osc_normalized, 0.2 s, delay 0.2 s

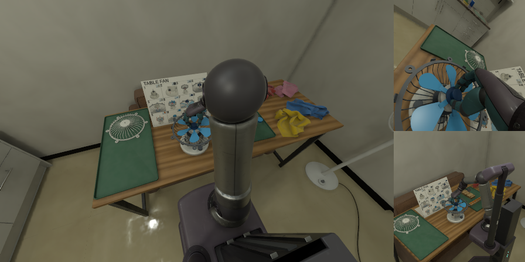R 454 10 182, 0 1 -100, 26 97 1, 27, tips 18 26 125, 23 67 125, 5 69 126, -10 42 56, -22 42 51. Base. Camera 13 131 707, 59 -18 -79, -30 -95 0

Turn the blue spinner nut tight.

[-0.005, 0.002, 0.000, -0.008, -0.001, 0.122, 0.75, 0.000, 0.000, 0.000, 0.000, 0.000, 0.000, 0.000, 0.000, 0.000, 0.000, 0.000, 0.000, 0.000, 0.000, 0.000, 0.000, 0.000, 0.000]
